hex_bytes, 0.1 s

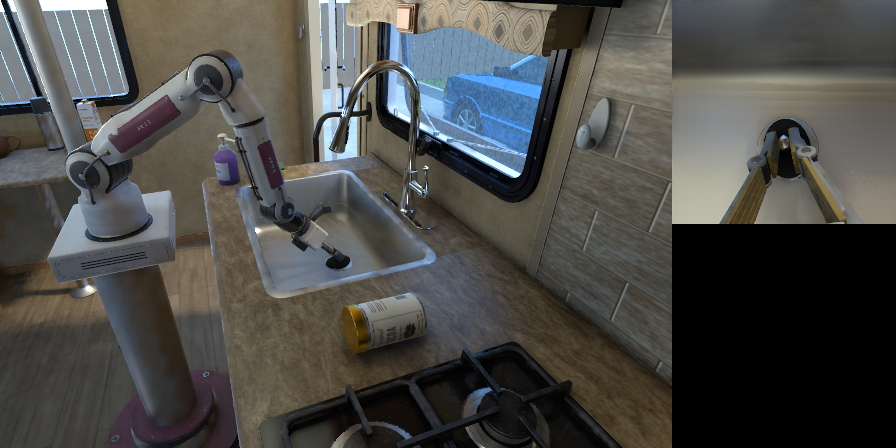R -11 680 1010, 53 77 37, 57 0 -82, 15. Camera 713, -1 49 87, 100 2 0

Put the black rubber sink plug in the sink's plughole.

7FB7FD803800800800B4C
